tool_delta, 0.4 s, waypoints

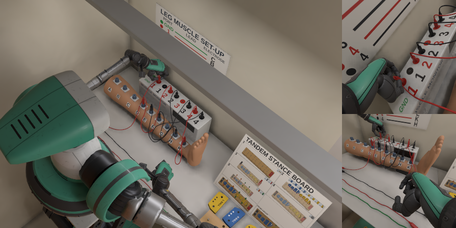R 7 1483 756, -40 86 31, 61 0 80, 11, tips 17 28 106, 17 66 108, 6 44 74, -10 40 66, -22 39 60. L 23 1455 1251, 12 99 3, -96 13 -25, 1, tips 17 -35 106, 19 -56 110, 7 -45 63, -10 -43 56, -22 -42 51. Base. Camera 2420, 5 81 58, 100 -6 0

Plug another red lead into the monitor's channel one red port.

R500501500500500500501t500499500i500500500m500499499r500500500l500500500 L501503517499500500499t504477485i505524480m500500501r500499500l501501501 B500500500
